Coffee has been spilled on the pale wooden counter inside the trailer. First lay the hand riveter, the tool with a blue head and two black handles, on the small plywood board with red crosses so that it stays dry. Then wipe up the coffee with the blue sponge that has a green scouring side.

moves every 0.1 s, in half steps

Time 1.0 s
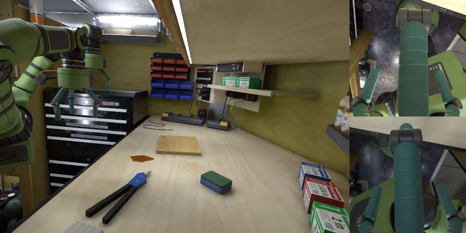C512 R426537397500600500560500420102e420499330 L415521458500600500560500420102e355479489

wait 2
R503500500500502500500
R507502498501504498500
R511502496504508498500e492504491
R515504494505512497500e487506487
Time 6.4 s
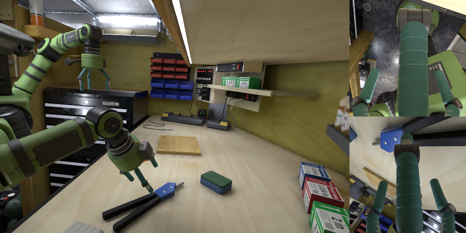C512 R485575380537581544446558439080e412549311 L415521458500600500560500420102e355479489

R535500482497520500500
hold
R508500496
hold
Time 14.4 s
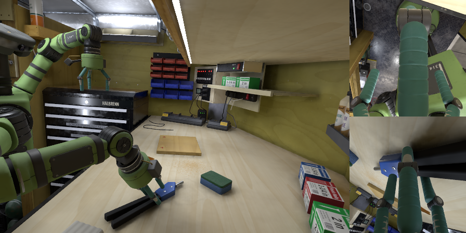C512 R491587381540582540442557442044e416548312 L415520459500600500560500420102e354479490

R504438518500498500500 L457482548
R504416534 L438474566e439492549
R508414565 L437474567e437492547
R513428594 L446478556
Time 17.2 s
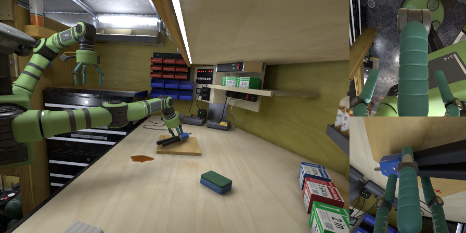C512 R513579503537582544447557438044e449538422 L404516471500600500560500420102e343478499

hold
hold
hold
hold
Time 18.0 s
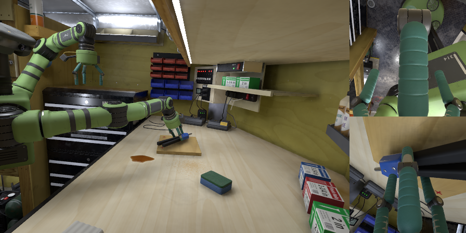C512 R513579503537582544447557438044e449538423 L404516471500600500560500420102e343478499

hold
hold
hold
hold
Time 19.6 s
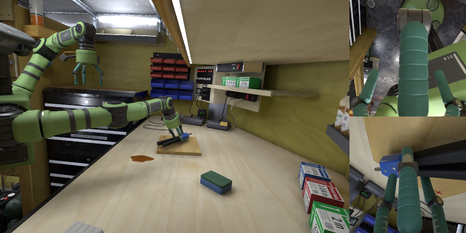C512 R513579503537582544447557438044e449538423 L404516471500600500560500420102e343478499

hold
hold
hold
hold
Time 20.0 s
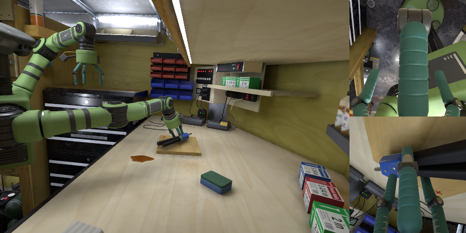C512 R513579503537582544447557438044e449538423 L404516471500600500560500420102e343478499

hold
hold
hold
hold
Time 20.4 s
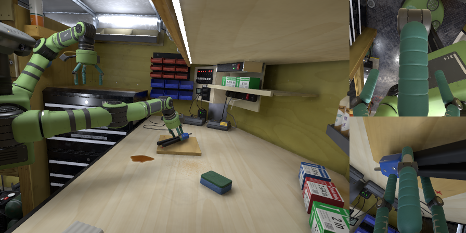C512 R513579503537582544447557438044e449538423 L404516471500600500560500420102e343478499

hold
hold
hold
hold
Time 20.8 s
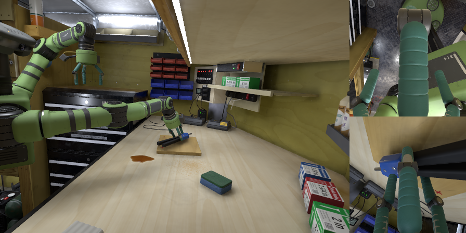C512 R513579503537582544447557438044e449538423 L404516471500600500560500420102e343478499

hold
hold
hold
hold
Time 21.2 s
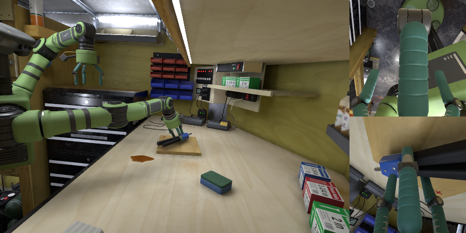C512 R513579503537582544447557438044e449538423 L404516471500600500560500420102e343478499

hold
hold
hold
hold
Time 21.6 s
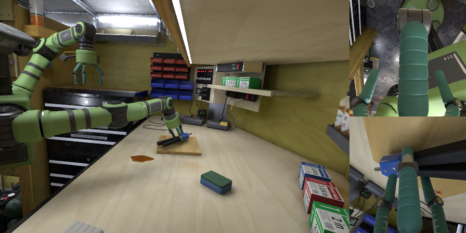C512 R513579503537582544447557438044e449538423 L404516471500600500560500420102e343478499

R498502499
R498506499
R498514499
R498520499
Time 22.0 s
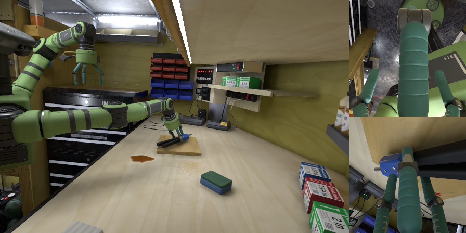C512 R513580503537582544447557438044e449539423 L404516471500600500560500420102e343478499

R498520499
R498516499500500500532
hold
hold
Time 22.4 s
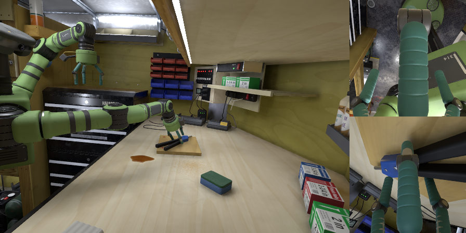C512 R513582503537582544447558438069e449540423 L404516471500600500560500420102e343478499

R498504499
hold
hold
hold
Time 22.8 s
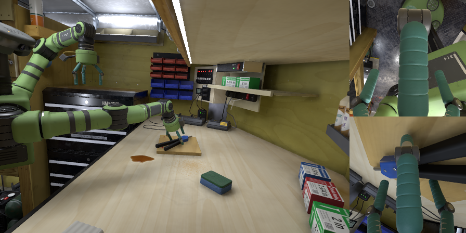C512 R513583503537582544447557438076e449540423 L404516471500600500560500420102e343478499

hold
hold
R497486498
R495470491500500500509
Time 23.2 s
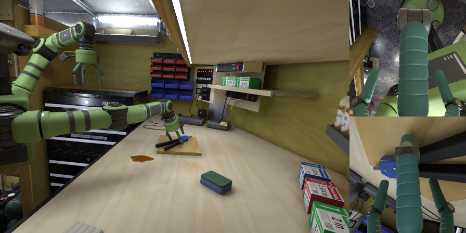C512 R513582503537582544447557438076e449540423 L404516471500600500560500420102e343478499

R494442472497498500500
R497426449492496501522
R509434413483492502500
R525456385472490503507
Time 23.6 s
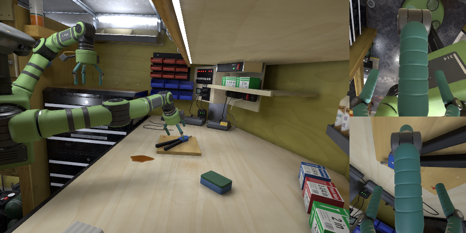C512 R512573495536584541448554434101e453535416 L404516471500600500560500420102e343478499

R539480363465488506500
R546492353461486505500
R549498350461486505500
R549498347459484504500
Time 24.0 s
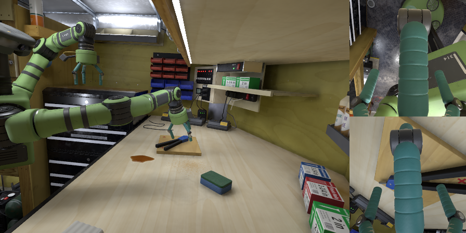C512 R518571477532590528452541423102e456532407 L404516471500600500560500420102e343478499

R549498347459486504500
R549498347460486502500
R549498347460486502500
R550498346459486501500
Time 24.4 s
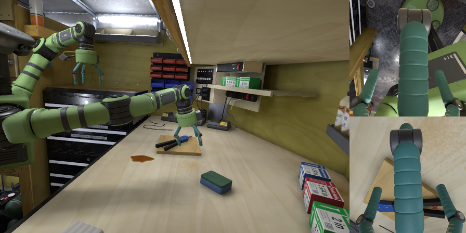C512 R526571451529595509459521411102e458530401 L404516471500600500560500420102e343478499

R550498346459486501500
R550496349460486499500
R551496347461486498500
R550498349461486498500
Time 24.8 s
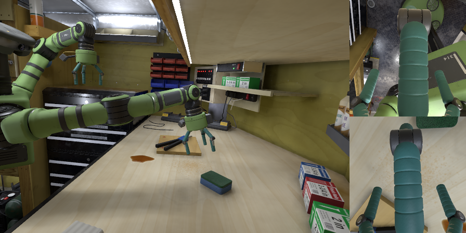C512 R533570430530595493465504407102e459529397 L404516471500600500560500420102e343478499

R549504353461486498500
R545514368464488497500
R537526402474490497500
R527534437484494498500
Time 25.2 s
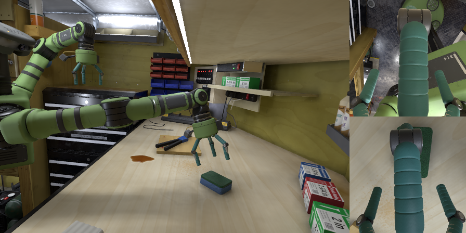C512 R541573408532592477472486405102e460530392 L404516471500600500560500420102e343478499

R513530470
hold
hold
R501502498
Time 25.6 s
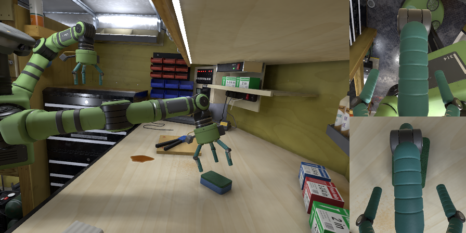C512 R542576406532591475472484405102e460532390 L404516471500600500560500420102e343478499

hold
hold
hold
R501512498
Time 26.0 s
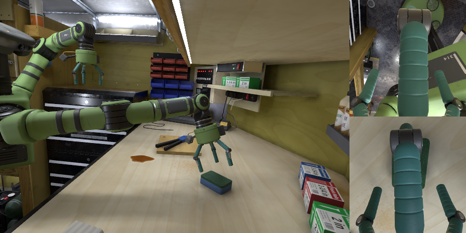C512 R542576406533591475472484405102e460532390 L404516471500600500560500420102e343478499

R502526497500502500500
R505544494
R506556492
R509556492
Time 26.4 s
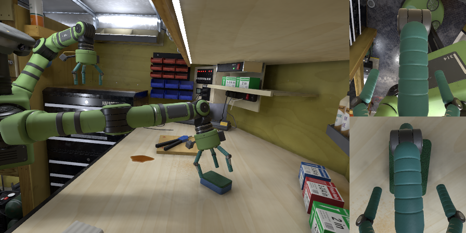C512 R543582405532591475471484405102e461534390 L404516471500600500560500420102e343478499

R508548493
R505532497
hold
hold
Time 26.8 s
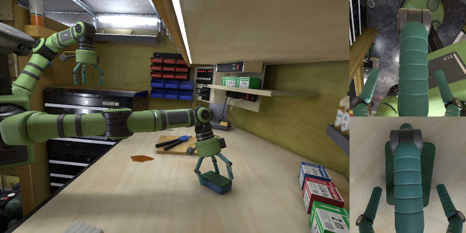C512 R543587404532591475471484405102e461538390 L404516471500600500560500420102e343478499

R500502500500500500460
R500500500500500500460
R500500500500500500460
R500500500500500500460
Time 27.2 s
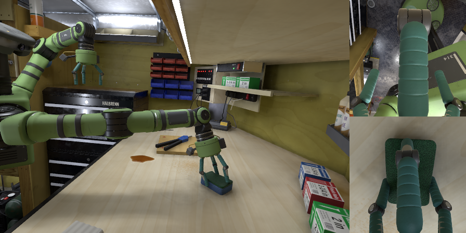C512 R543587404532591475471484405068e461538390 L404516471500600500560500420102e343478499

R500500500500500500490
R502502497500500500490
R502504497
R501502498
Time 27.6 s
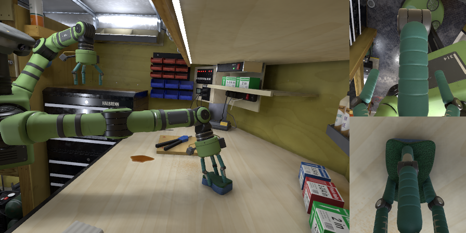C512 R543587404532591475471485405046e461538390 L404516471500600500560500420102e343478499

hold
hold
R501504498500500500497
hold
